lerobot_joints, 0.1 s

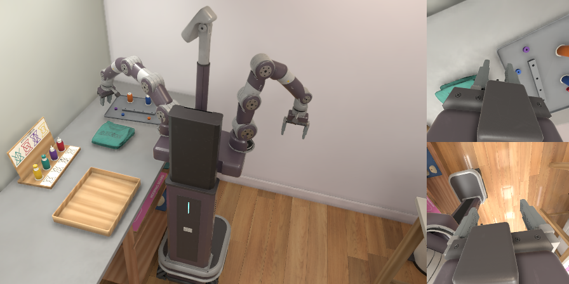R joints 65 0 1 131 0 48 -65, 169 -426 280, 0 0 -100, 0 -100 0, 94. L joints 62 47 18 63 -1 35 -1, 328 696 126, 13 25 -96, 87 -50 -2, 37. Torso joints 697. Base. Camera -1284 -294 1316, 76 14 -63, 24 -97 7
{"right_j1.pos": 65.4, "right_j2.pos": 0.1, "right_j3.pos": 0.7, "right_j4.pos": 131.0, "right_j5.pos": 0.0, "right_j6.pos": 48.3, "right_j7.pos": -65.5, "right_grip.pos": 100, "left_j1.pos": 61.9, "left_j2.pos": 47.5, "left_j3.pos": 17.9, "left_j4.pos": 63.1, "left_j5.pos": -0.8, "left_j6.pos": 34.9, "left_j7.pos": -1.2, "left_grip.pos": 39, "t1.pos": 697.4, "forward.pos": 0.0, "left.pos": 0.0, "turn_left.pos": 0.0}

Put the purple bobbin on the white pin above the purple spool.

{"right_j1.pos": 65.4, "right_j2.pos": 0.1, "right_j3.pos": 0.7, "right_j4.pos": 131.0, "right_j5.pos": 0.0, "right_j6.pos": 48.3, "right_j7.pos": -65.4, "right_grip.pos": 100, "left_j1.pos": 57.5, "left_j2.pos": 56.1, "left_j3.pos": 13.9, "left_j4.pos": 54.4, "left_j5.pos": -0.2, "left_j6.pos": 39.4, "left_j7.pos": -0.8, "left_grip.pos": 39, "t1.pos": 697.3, "forward.pos": 0.0, "left.pos": 0.1, "turn_left.pos": 0.0}
